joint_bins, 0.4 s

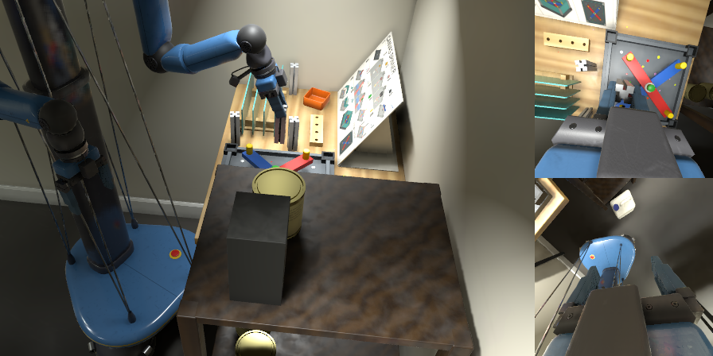R joints 0 -39 142 0 -95 0, 233 -215 190, 14 0 -99, 0 -100 0, 94. L joints 8 -6 125 -7 -98 15, 449 294 236, 34 17 -93, 43 -90 0, 29. Torso joints 818. Base. Camera 1025 -688 1043, -39 62 -69, 84 55 2

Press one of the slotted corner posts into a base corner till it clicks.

128 128 128 128 128 128 255 88 163 96 112 119 164 52 128 128 128 128
